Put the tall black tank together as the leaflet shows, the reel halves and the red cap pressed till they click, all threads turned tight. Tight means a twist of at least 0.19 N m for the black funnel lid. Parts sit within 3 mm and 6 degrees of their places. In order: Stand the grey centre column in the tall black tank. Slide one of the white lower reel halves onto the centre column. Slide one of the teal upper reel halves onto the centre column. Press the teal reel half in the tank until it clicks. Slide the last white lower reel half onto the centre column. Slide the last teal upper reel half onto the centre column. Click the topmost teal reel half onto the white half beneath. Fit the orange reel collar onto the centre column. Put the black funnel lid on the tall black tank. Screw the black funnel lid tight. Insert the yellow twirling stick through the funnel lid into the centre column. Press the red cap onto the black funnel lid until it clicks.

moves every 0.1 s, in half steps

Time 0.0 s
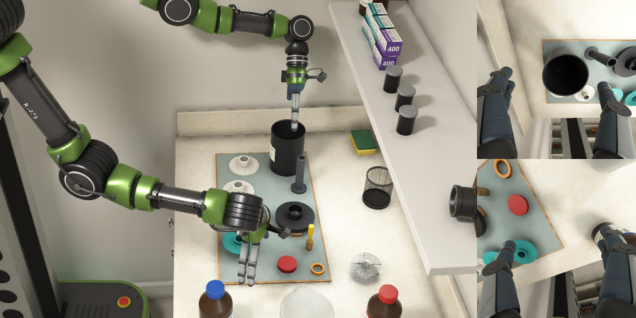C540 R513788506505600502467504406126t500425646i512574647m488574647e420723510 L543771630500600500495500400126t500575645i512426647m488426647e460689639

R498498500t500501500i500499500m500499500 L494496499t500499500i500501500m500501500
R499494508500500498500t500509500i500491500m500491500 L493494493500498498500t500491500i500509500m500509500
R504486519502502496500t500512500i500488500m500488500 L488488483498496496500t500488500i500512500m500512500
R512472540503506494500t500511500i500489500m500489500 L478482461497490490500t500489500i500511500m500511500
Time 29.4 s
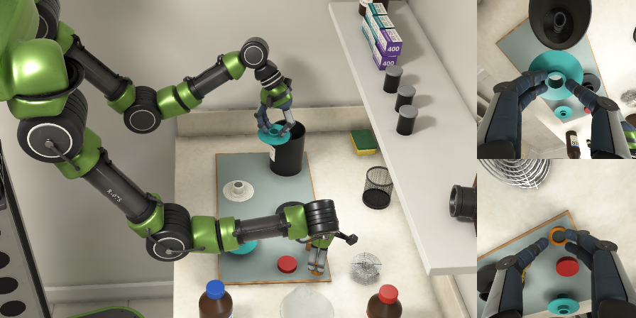C540 R554812523500600500466500406024t500479646i512520647m488520647e462759498 L529768607500600500584500446026t500522645i512478646m488479646e436753605

L555474594500492500500
L547502582
L539516567501494498500
L525520545i500506498
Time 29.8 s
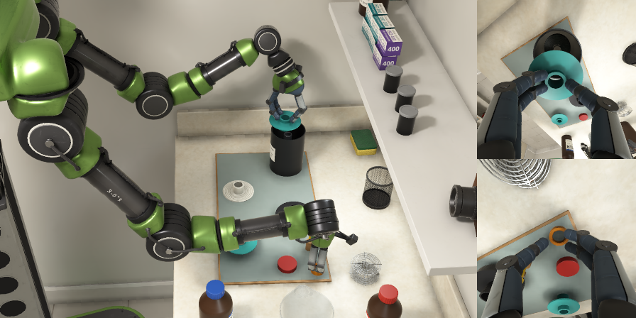C540 R554812523500600500466500406024t500479646i512520647m488520647e462759498 L537769620499600500586501449026t500522645i512478646m488479646e443746612

L514514527t500492497m500506498
L507508514
hold
Lt500494498i500505499
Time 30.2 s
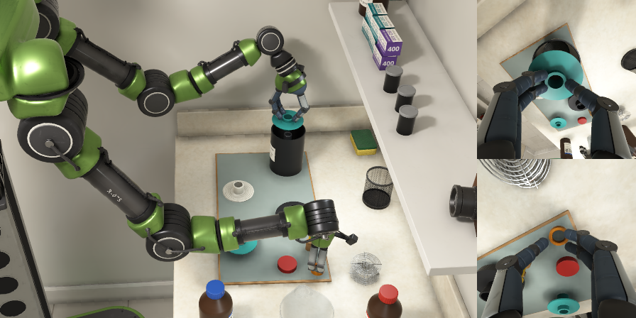C540 R554812523500600500466500406024t500479646i512520647m488520647e462759498 L538770623500600500587500450026t500522645i512478646m488479646e444745613

L497500501t500495499i500504499m500505499
hold
Lm500504499
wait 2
L502510505
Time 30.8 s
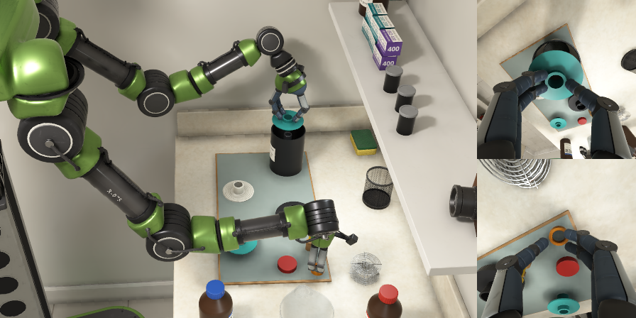C540 R554812523500600500466500406024t500479646i512520647m488520647e462759498 L538770623500600500587500450026t500522645i512478646m488479646e444745613

L504524511
L503538512
L501548507
L498554504
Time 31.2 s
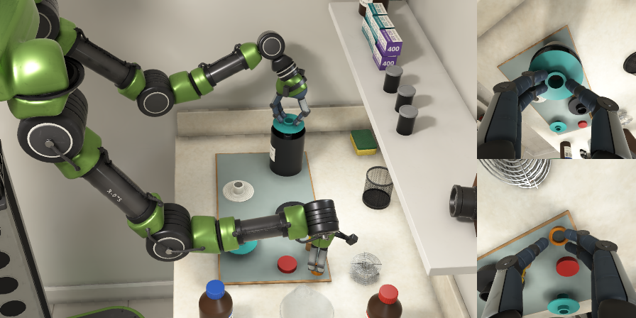C540 R554812523500600500466500406024t500479646i512520647m488520647e462759498 L539776625500600500587500450026t500522645i512478646m488479646e443745614

L497556501
L497552501
L498546499
L498530499
